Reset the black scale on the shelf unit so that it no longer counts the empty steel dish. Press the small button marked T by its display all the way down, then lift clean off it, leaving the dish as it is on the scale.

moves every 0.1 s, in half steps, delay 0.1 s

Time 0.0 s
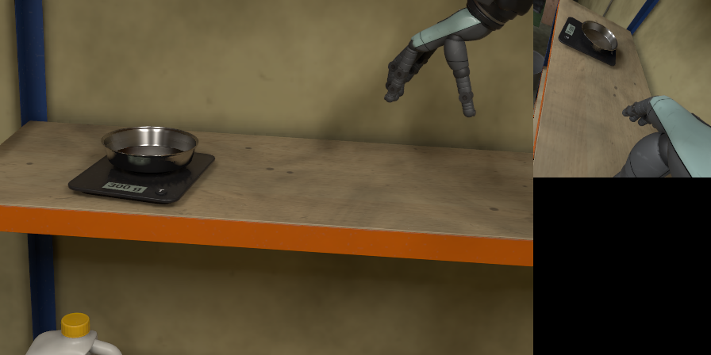C520 R563563514500600500416500554096t515488623i521606624m504606625r487607622l472604602e626568435

hold
Rt507504501i500503499m500501500
Rt537527501i501509496m500509499r500504499
Rt558557487i503525486m500522495r499513495l497504497
Rt551582467i505530479m500539482r497528485l494509493
Rt511588453i505530475m500536479r496531480l490516486
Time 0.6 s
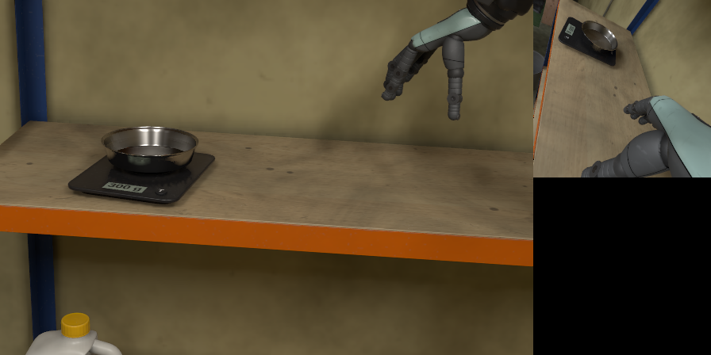C520 R563563514500600500416500554075t574539612i524627613m504630620r486621616l470606601e626568435

Rt486562463i503516485r496522484l491516485
Ri501505495r498509492l494508492
Rt490509495i499499501m501499500
Rt495495505i493475519m500477515r500488509l499499500
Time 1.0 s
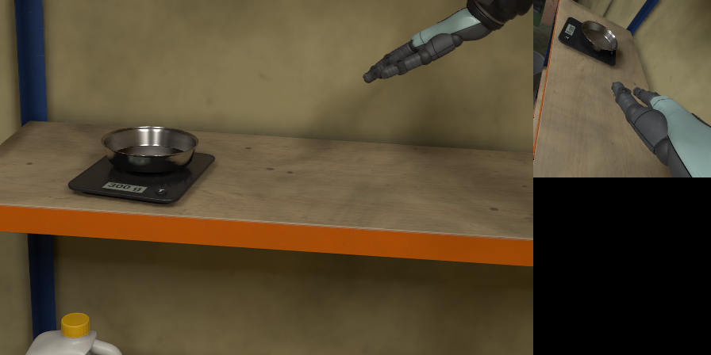C520 R563563514500600500416500555031t561600576i526639603m504651604r483642601l462617592e626568435

Rt492480511i491443526m500425517r502445520l502477512
Rt482466511i493422519m501400482r506408495l510439505
Rt470456501i497439506m502421455r507417461l515425476
Rt471465495m502465455r504454448l512448456
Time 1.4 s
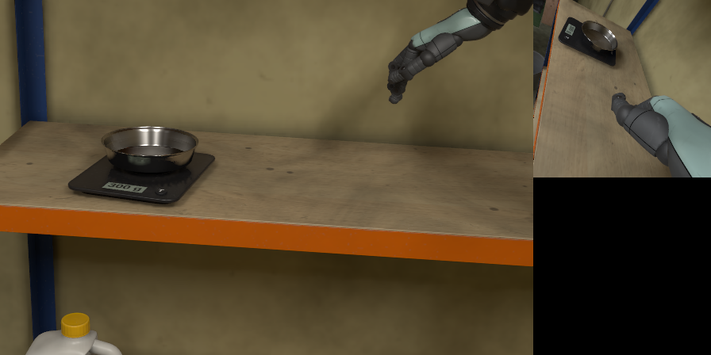C520 R563563514500600500416500554000t547576588i517571629m505560609r488566613l469573604e626568435

Rt481477494
Rt492490497i500494498m501499494l503498487
Rt496497496m500500498r500499496l501500495
R485502497501504502500t497497497i500495499
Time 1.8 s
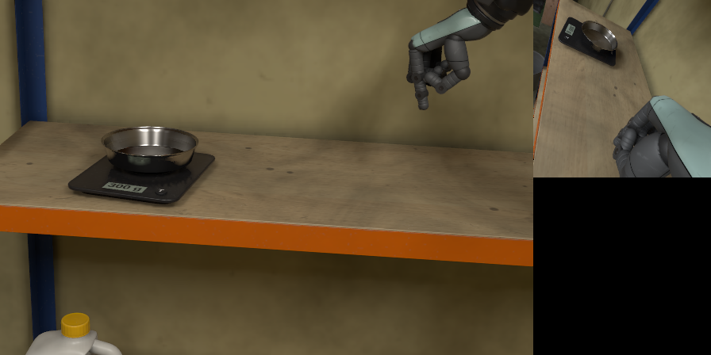C520 R563563514500600500416500554000t523546582i517550625m506544575r490540567l477538562e626568435

R462504493504508502500t498498498i500497499
R427510485507516505500i500498500
R397516480511522507500e480488470
R373520476512528508500e479490476
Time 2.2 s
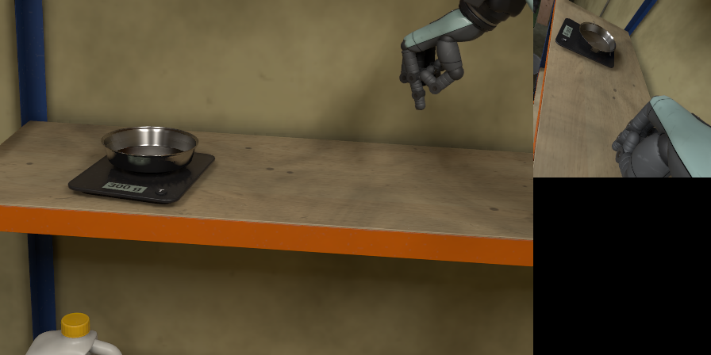C520 R554564513498600503420497560000t521544580i517547624m506544574r490540566l478538560e624567432

R360522474513532510500e477488482
R356524472513532510500e474486491
R356526472515532511500e468484496
R355530471515532511500e457480499
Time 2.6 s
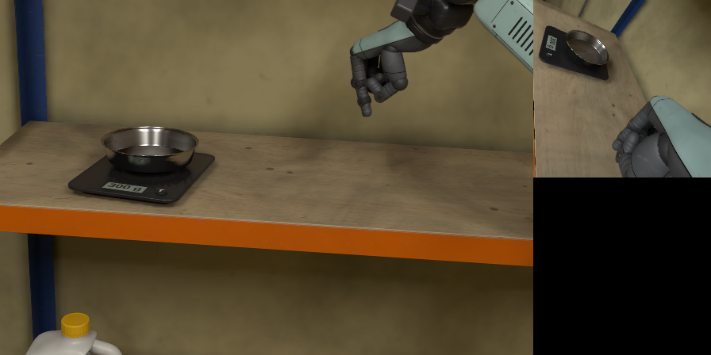C520 R535567510495599509430490571000t521544580i517548624m506544574r490540566l478538560e619565430

R358532471515532511500e448478500
R358534471515532511500e434474496
R358534471515532511500e421472493
R356536472515532511500e411472494
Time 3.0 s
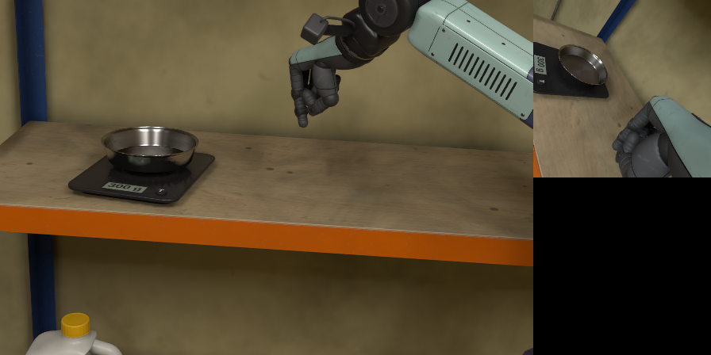C520 R513572506492598518444481580000t521544580i517548624m506544574r490540566l478538560e610561430

R356540472515532511500
R359544472515532511500
R360548474515532511500
R369550475513530510500
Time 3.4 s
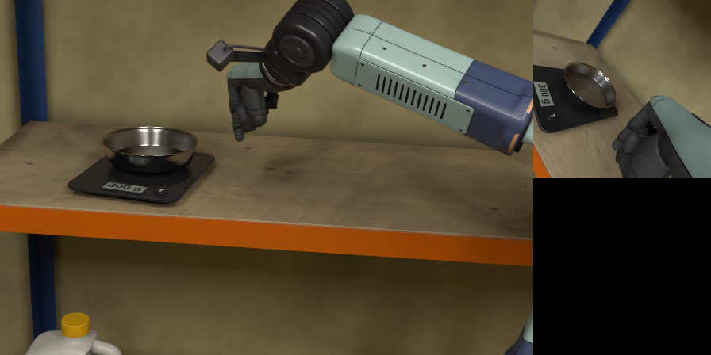C520 R489579501491596528461471587000t521544580i517548624m506544574r490540566l478538560e594557430

R381552477512528511500
R402548480509524508500
R425540485508520506500
R450528490
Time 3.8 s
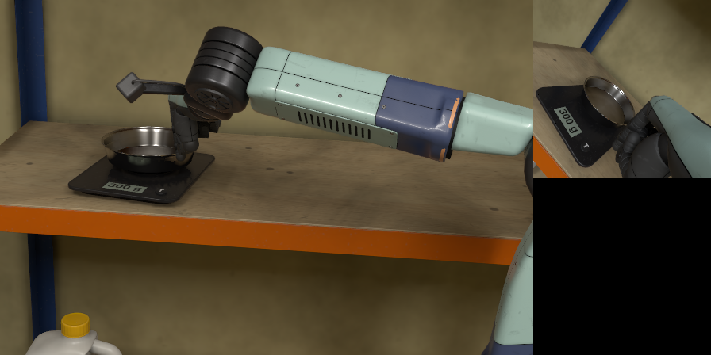C520 R472586499491593535475464590000t521544580i517548624m506544574r490540566l478538560e579556431

hold
R487508498501502502500
R496502498
hold
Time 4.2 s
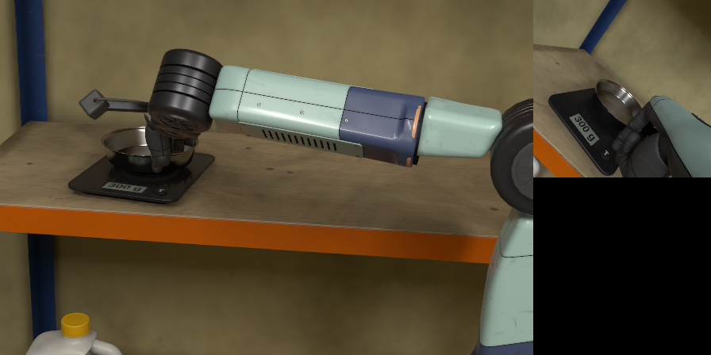C520 R468588498491593536478463590000t521544580i517548624m506544574r490540566l478538560e575556432

hold
R501502502
R506514513
R508528525
R509540529
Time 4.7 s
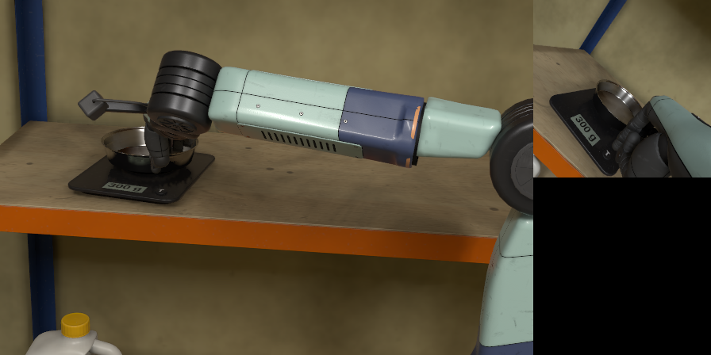C520 R469590499491593536478463590000t521544580i517548624m506544574r490540566l478538560e575556432

R507544523
R504540515
R502536506
R501530502
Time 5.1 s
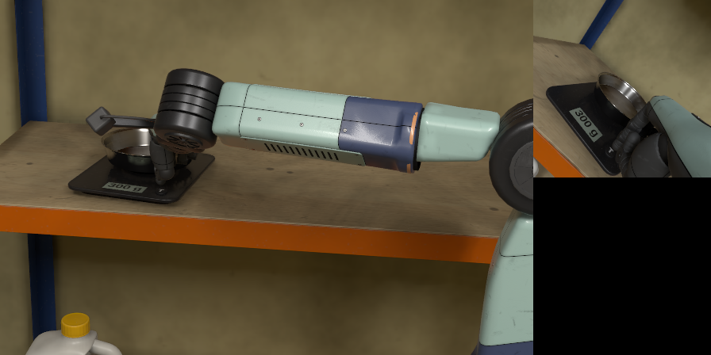C520 R470596502491593536478463590000t521544580i517548624m506544574r490540566l478538560e575556432

R500526500
R500522500i500501500
R498524501
Ri500501501
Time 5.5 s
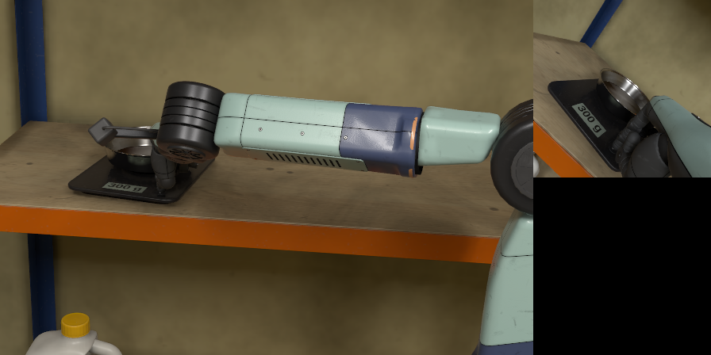C520 R470597502490592537478462590000t521544580i517549624m506544574r490540566l478538560e575556432

Ri499503501
R500516503
R500506503i500501500
R500488503
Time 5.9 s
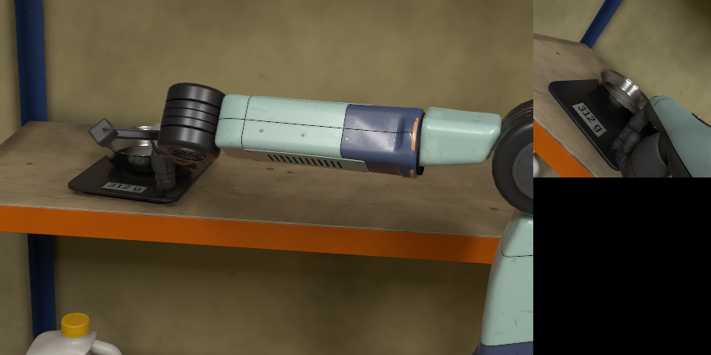C520 R470597502490592537478462590000t521544580i517549625m506544574r490540566l478538560e576556432

R500468500i500501501
R504442489i500503501
R505420472i500497499
R513412450
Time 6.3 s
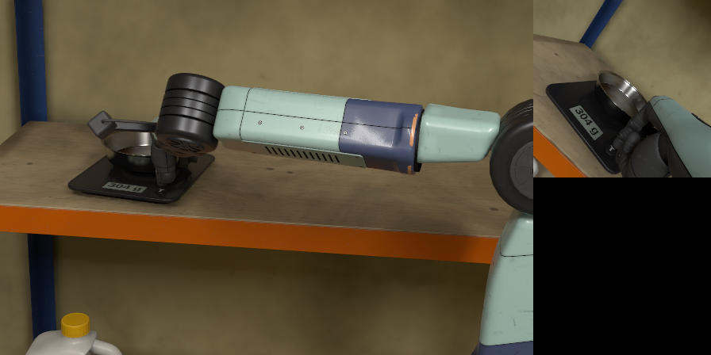C520 R470593502491593536478463590000t521544580i517551625m506544574r490540566l478538560e576556432

R514412433i500497499
R517428431
R515448437
R512470458
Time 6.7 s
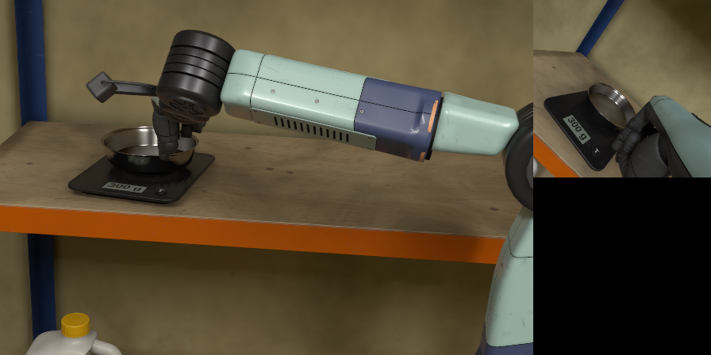C520 R472580492491593536478463590000t521544580i517548624m506544574r490540566l478538560e579556431

hold
R501494492
hold
hold
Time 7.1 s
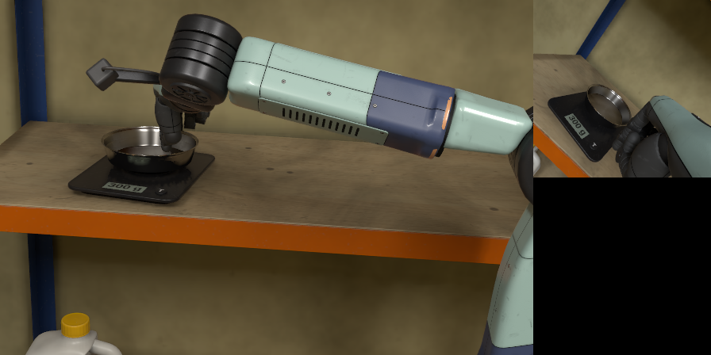C520 R473577488491593536478463590000t521544580i517548624m506544574r490540566l478538560e580556431

R500500500
hold
hold
hold
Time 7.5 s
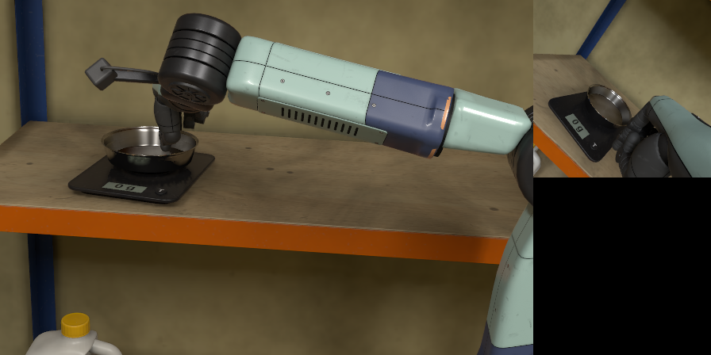C520 R473577488491593536478463590000t521544580i517548624m506544574r490540566l478538560e580556431

hold
hold
hold
hold
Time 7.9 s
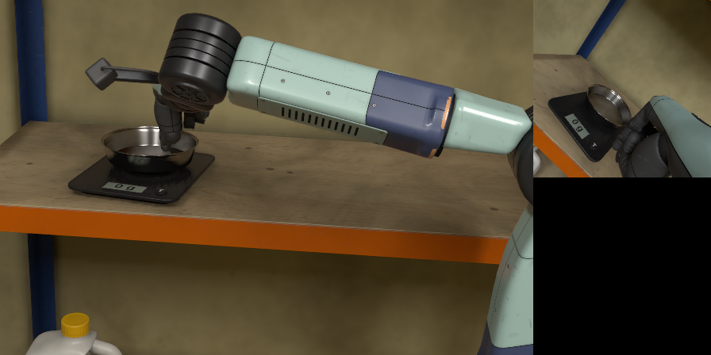C520 R473577488491593536478463590000t521544580i517548624m506544574r490540566l478538560e580556431

done
